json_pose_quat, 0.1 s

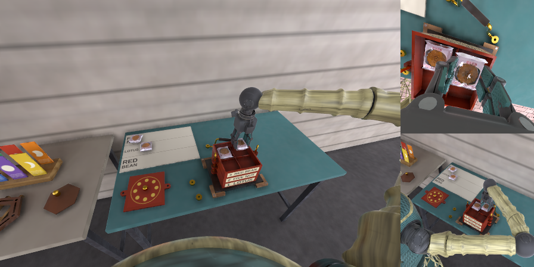R 617 -297 177, 0 0 -100, 6 -100 0, 51. Base. Head -10 41. Camera 133 -15 694, 74 -13 -66, -17 -98 0
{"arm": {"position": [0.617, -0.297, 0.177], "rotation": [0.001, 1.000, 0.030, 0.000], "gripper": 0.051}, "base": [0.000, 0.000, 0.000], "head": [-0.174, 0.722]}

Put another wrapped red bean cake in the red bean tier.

{"arm": {"position": [0.617, -0.297, 0.161], "rotation": [0.001, 1.000, 0.026, 0.000], "gripper": 0.049}, "head": [-0.171, 0.722]}
